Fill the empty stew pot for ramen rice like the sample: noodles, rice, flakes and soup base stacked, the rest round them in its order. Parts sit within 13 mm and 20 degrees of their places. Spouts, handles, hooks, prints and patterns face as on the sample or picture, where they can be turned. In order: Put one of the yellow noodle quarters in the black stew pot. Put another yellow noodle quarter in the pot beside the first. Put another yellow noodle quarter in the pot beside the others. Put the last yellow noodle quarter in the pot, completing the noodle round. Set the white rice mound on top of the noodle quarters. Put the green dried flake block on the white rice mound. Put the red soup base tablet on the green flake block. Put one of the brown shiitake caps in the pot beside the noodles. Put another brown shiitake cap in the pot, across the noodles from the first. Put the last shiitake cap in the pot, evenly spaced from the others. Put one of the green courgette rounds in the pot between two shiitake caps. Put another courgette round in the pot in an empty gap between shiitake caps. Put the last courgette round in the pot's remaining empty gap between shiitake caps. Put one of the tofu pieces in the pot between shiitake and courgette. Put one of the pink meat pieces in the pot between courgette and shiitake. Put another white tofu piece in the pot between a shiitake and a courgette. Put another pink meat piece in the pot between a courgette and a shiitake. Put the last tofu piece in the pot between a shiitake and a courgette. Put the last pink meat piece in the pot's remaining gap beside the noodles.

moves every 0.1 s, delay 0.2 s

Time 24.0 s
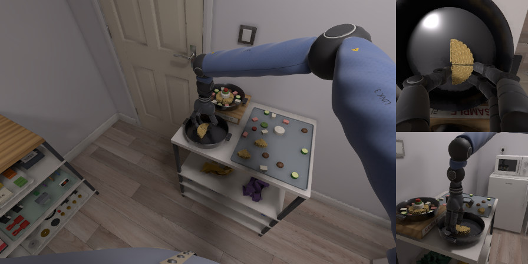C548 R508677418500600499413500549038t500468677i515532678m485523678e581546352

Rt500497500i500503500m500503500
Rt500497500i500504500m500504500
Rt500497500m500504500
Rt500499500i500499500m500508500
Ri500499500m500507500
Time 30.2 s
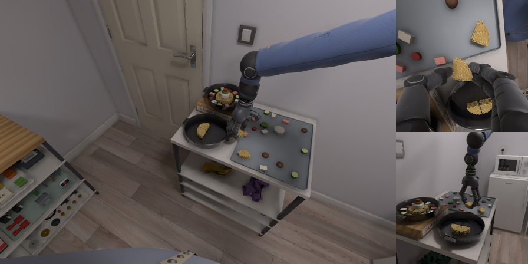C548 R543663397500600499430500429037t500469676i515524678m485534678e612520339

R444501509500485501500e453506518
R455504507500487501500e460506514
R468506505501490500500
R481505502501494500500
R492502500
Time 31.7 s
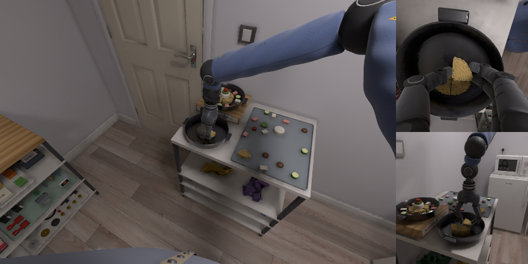C548 R514675403500600499458499409037t500469676i515524678m485534678e588529349

hold
hold
hold
Rt500502499i500498499m500498499
Rt500501500i500499500m500499500
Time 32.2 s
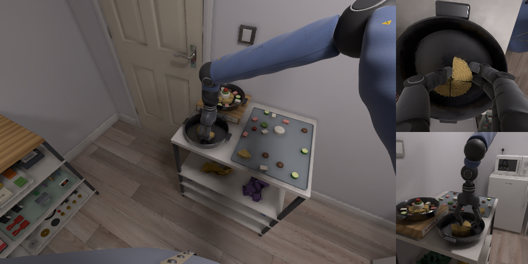C548 R513677403500600499458499409037t500469676i515524678m485534678e587530349

Rt500499500i500502500m500502500
Rt500497500i500503500m500503500
Rt500496500i500504500m500504500
Ri500504500
Ri500508500m500501500
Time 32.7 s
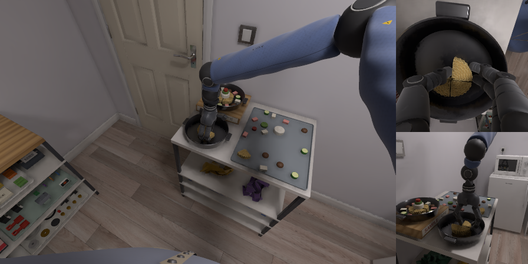C548 R513676404499600499458499409042t500466677i515526678m485536678e587530349

Rm500498500
R499494499
R500485499500499499500e497490499
R507476494500500499500i500501500e506481495
R518470486500501500500m500499500
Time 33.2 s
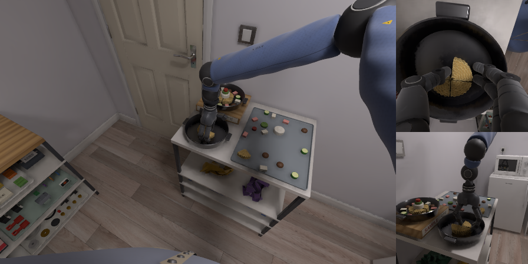C548 R513675403500600500458499409048t500464677i515534678m485536678e587528349

R533472477500503500500
R546480470500504500500
R552491465499504500500e552488478
R553497464499504500500e551491476
R550500465499504500500e548497476
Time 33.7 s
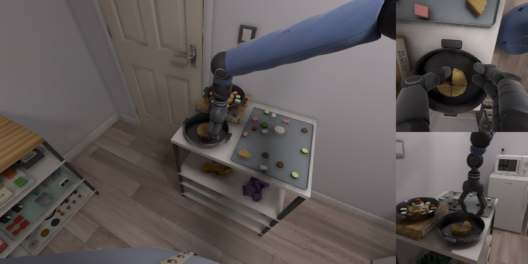C548 R529663393500600501454500411048t500464677i515535678m485535678e608517340

R545503468499504500500e543501477
R537502474499504499500e535500480
R527502481499503499500e525500485
R515500488
R506499495
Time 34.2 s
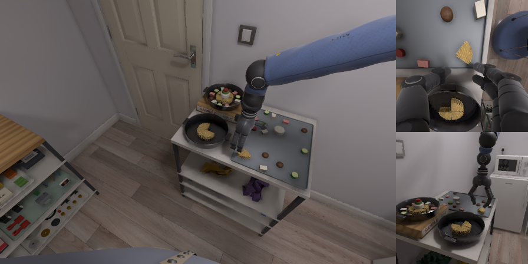C548 R552664377500600500448500415048t500464677i515535678m485535678e628515328

hold
hold
hold
R498510499t500496500i500504500m500503500
R497520499
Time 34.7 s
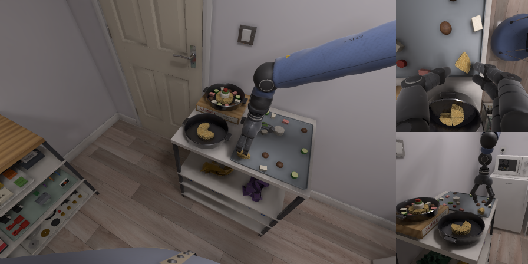C548 R556664375500600499447499415048t500464677i515535678m485535678e630515327

R497523499m500503500
R498519500
R498514500
R498509499
R499504499
